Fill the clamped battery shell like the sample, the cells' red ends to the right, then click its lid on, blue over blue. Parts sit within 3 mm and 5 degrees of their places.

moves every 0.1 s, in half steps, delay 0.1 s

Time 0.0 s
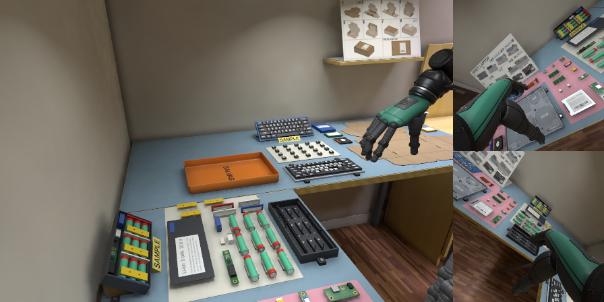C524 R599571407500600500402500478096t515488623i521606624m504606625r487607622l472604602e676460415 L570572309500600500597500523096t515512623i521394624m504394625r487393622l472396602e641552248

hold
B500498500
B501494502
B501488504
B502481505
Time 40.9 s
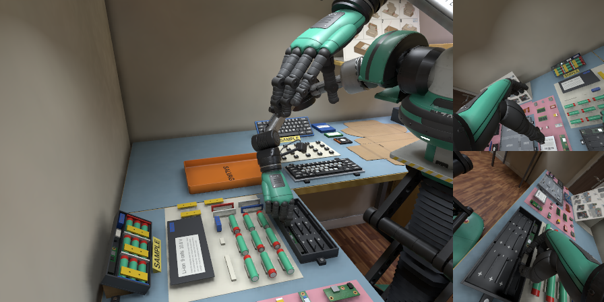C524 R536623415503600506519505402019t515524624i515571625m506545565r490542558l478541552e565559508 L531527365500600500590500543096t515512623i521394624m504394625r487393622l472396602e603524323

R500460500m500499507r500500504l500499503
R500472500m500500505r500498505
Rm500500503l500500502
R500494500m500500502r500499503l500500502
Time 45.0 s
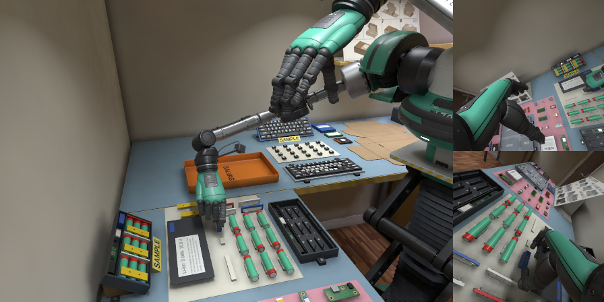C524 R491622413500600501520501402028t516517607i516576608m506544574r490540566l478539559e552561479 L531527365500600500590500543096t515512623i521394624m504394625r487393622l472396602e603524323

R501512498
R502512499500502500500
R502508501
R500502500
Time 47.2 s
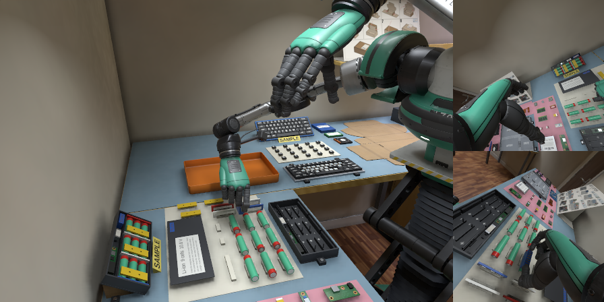C524 R510614419500600501519501402021t517521607i517571608m506544566r490540559l479540554e558558498 L531527365500600500590500543096t515512623i521394624m504394625r487393622l472396602e603524323

R616492539
R597508533501498498500m500501498r499501499l500501498
R565526521
R534534512m500501498r500501499l500501499
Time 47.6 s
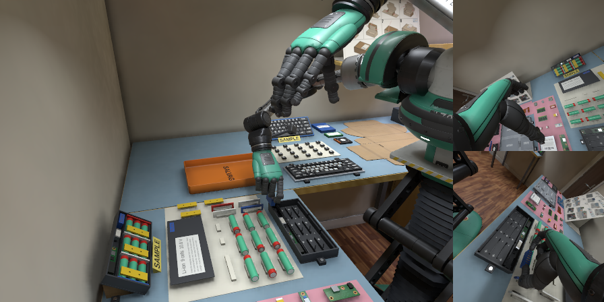C524 R531614426500600501520502402022t517521607i517571608m506544564r490541557l479541551e568551516 L531527365500600500590500543096t515512623i521394624m504394625r487393622l472396602e603524323

R513530504
R502518501
Rr499501499
hold
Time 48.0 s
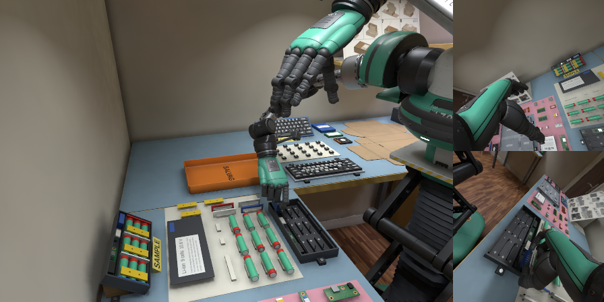C524 R534619427500600501520501402022t517521607i517571608m506545562r490542557l478542551e570551517 L531527365500600500590500543096t515512623i521394624m504394625r487393622l472396602e603524323

hold
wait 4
R500500500499500498500
R500500500500500494500
R500504500501500490500
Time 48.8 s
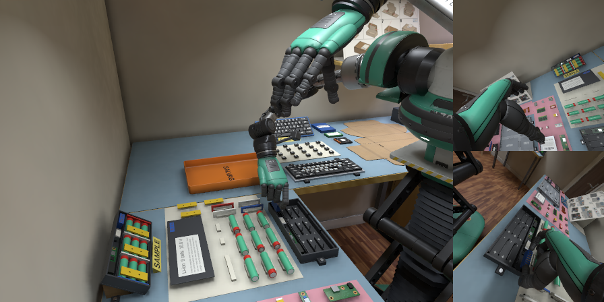C524 R534619427501600501520501402022t517521607i517571608m506545562r490542556l478542551e570551517 L531527365500600500590500543096t515512623i521394624m504394625r487393622l472396602e603524323

R498508499502502488500
R498512499502502486500
R498512499501500490500
R500510500
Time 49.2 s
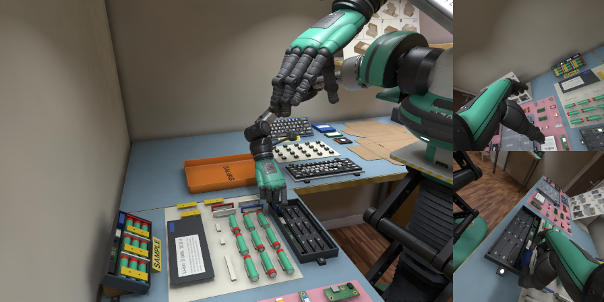C524 R534620427509600502520500402022t517521607i517571608m506545562r490542556l478542551e569553515 L531527365500600500590500543096t515512623i521394624m504394625r487393622l472396602e603524323

R502510501501500498500
R502510501
R500508500
R500506500
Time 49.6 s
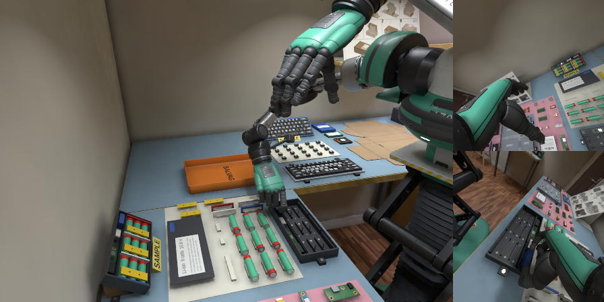C524 R534623427512599502520500402022t517521607i517571608m506545562r490542556l478542551e569555514 L531527365500600500590500543096t515512623i521394624m504394625r487393622l472396602e603524323

hold
hold
Rt500505499i501494498r500501500
R500498500t500502499i500497499
